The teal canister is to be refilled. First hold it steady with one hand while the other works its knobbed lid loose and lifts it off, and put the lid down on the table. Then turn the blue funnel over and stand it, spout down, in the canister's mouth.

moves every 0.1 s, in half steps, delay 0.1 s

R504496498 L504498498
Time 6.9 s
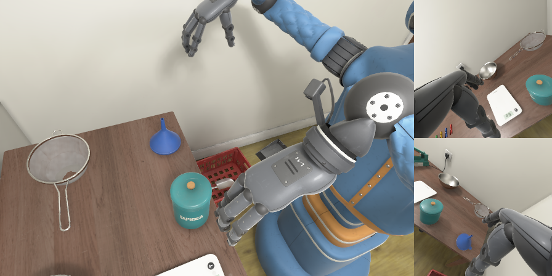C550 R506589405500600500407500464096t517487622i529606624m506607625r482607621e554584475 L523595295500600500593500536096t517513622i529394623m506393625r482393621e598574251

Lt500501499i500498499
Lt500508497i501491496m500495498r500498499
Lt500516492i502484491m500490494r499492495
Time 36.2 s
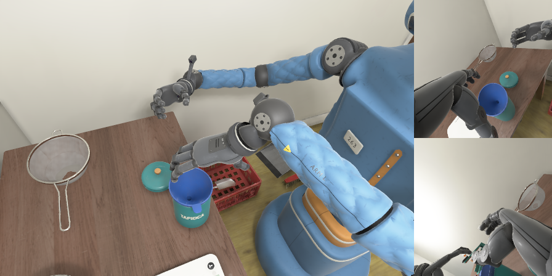C550 R481624387527474407404500472050t517514623i527580624m506581624r484580621e564652464 L506625333505600507600495496096t517533610i531375610m506374612r480374608e581589271

hold
hold
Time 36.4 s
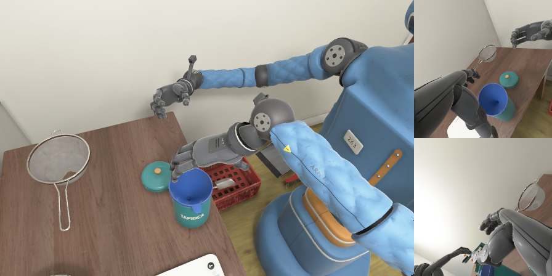C550 R481624387527474407404500472050t517514623i527580624m506581624r484580621e564652464 L506625333505600507600495496096t517533610i531375610m506374612r480374608e581589271

hold
hold
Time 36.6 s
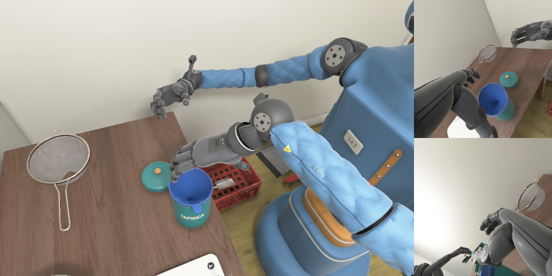C550 R481624387527474407404500472050t517514623i527580624m506581624r484580621e564652464 L506625333505600507600495496096t517533610i531375610m506374612r480374608e581589271

done
